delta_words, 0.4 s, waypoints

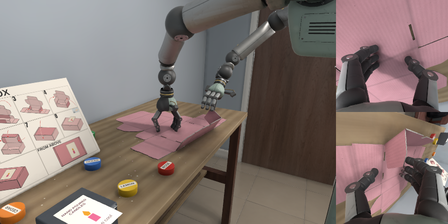R 203 346 1121, -40 72 -56, -26 -68 -68, 62, tips 0 -42 145, 23 38 147, 0 37 147, -23 37 147. L -1 402 1031, 0 100 0, -93 0 -37, 60, tips 0 40 145, 23 -38 146, 0 -38 146, -23 -38 146. Base. Camera 423, 0 30 95, 100 -2 0

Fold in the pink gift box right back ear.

R right 14 up 8 away 53 tipaway 3 cw 4 tipright 1 close 14t500507500i500492500m500493500r500493500 L right 2 down 19 near 2 tipaway 0 open 6t500501501i500497501m500497501r500501501 B500500500
